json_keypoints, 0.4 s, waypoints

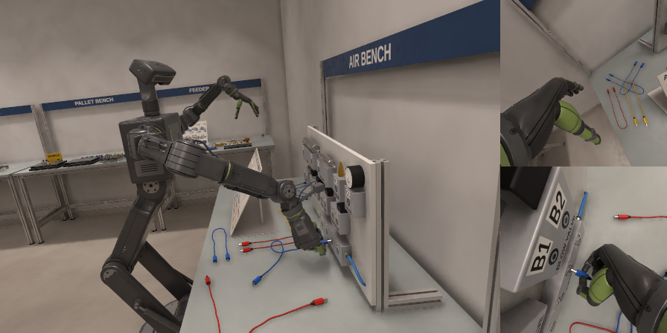R 594 -397 63, 52 50 -69, 0 -81 -59, 2, tips 16 33 107, 18 56 109, 7 45 63, -10 43 56, -22 42 51. L 405 448 412, -1 -1 -100, -100 1 1, 96, tips 15 12 123, 21 -106 124, 4 -106 125, -13 -107 122, -28 -104 102. Base. Camera 398 -1228 554, 0 97 -25, 99 -2 -11
{"right": {"points": [531.8, -457.3, 146.4, 593.9, -387.9, 70.0, 593.8, -405.6, 57.0], "thumb": [16.2, 33.4, 107.0], "index": [18.4, 56.0, 109.1], "middle": [6.6, 44.7, 62.7], "ring": [-10.0, 42.8, 55.7], "little": [-21.9, 41.8, 50.8]}, "left": {"points": [405.5, 448.7, 532.0, 346.6, 448.4, 412.4, 462.6, 447.7, 411.6], "thumb": [15.0, 12.0, 123.1], "index": [21.1, -105.6, 124.2], "middle": [4.0, -106.2, 125.3], "ring": [-12.5, -106.9, 121.5], "little": [-28.1, -104.4, 102.2]}, "base": [0.0, 0.0, 0.000]}

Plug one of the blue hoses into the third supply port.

{"right": {"points": [536.7, -458.2, 146.7, 598.9, -389.6, 69.6, 598.8, -405.7, 57.8], "thumb": [17.3, 40.6, 103.8], "index": [19.9, 46.3, 102.8], "middle": [6.6, 44.8, 62.7], "ring": [-10.3, 42.6, 55.7], "little": [-21.5, 41.8, 50.8]}, "left": {"points": [405.3, 448.6, 532.1, 346.4, 448.3, 412.5, 462.4, 447.6, 411.7]}}
